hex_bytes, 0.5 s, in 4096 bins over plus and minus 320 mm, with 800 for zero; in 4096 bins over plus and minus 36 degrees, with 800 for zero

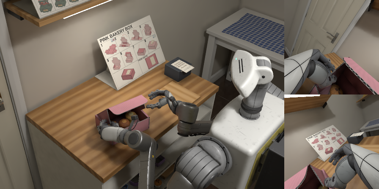R 73 1046 1260, -86 45 24, 23 -7 97, 48, tips 13 18 134, 26 82 135, 7 82 135, -11 43 71. L -122 1076 1133, -17 40 90, 98 0 18, 1, tips 17 -40 134, 25 -59 135, 7 -57 134, -12 -46 61. Base. Camera 2040, 2 62 78, 100 -3 0

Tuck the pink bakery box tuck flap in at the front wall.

9E68157509B64ED26C6C17FF7FA8017FE8127FF800811800800800800801802801800800800FFF8008008008067FD801800807800800800800800800800
